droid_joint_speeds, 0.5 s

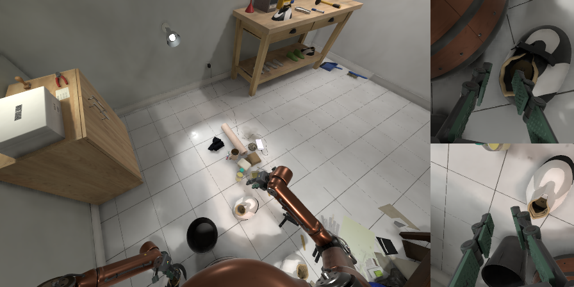R joints 18 38 0 128 46 -93 73, 582 -317 387, 22 26 -94, -64 -69 -34, 32. L joints 56 59 -100 102 86 -45 -151, 274 273 137, -59 -22 -78, 19 90 -39, 36. Torso joints 28. Head -17 57. Camera 395 -21 1280, 51 -16 -84, -30 -95 0

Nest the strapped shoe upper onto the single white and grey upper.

[0.00, 0.00, 0.00, 0.00, 0.00, 0.00, 0.00, 0.77, -0.11, -0.18, -0.02, -0.21, -0.07, 0.06, -0.02, 0.74, 0.000, 0.00, 0.00]
